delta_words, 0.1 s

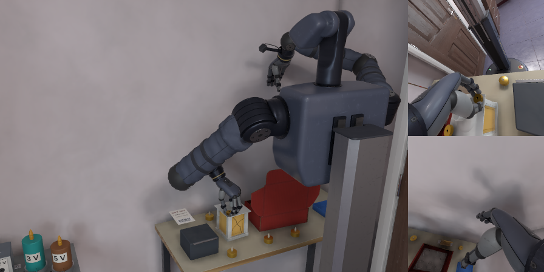R 297 344 1643, 0 100 0, -16 0 99, 96, tips 15 -12 123, 21 106 124, 4 106 125, -13 107 122, -28 104 102. L 104 805 1407, 0 100 0, -85 0 52, 16, tips 14 -31 124, 24 -62 125, 6 -63 125, -10 -40 62, -21 -39 56. Camera 1721, 0 33 95, 100 0 0

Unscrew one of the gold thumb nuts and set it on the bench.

R near 1 tipaway 0 L right 1 ccw 28 close 15t502481494i499508498m500508497r500500497l500500499
